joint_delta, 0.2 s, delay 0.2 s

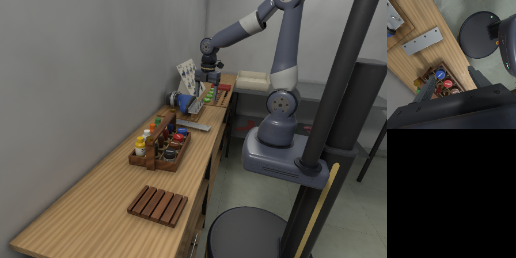R joints 10 14 104 0 61 89, 398 -60 247, 0 0 -100, -99 16 0, 80. Torso joints 544. Base. Camera 121 884 564, 29 -84 -45, -93 -35 5

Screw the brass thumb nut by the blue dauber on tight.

R502492508500500489500 B500500500
